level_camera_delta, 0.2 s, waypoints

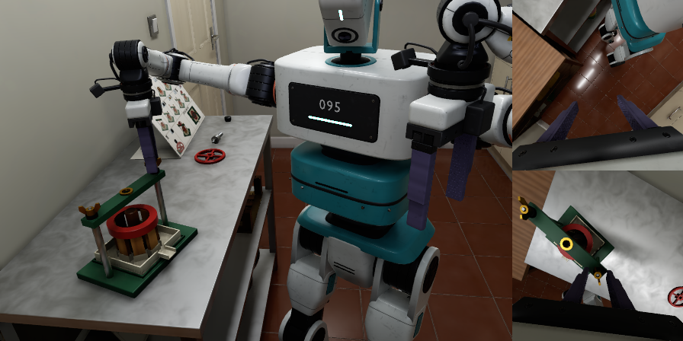R -281 434 904, 0 100 0, -15 0 99, 42. L 237 337 508, 0 100 0, 77 0 64, 94. Base. Camera 641, -3 46 89, 100 7 0

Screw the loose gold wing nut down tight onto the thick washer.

R493495504500490500500 L500500500 B500500500
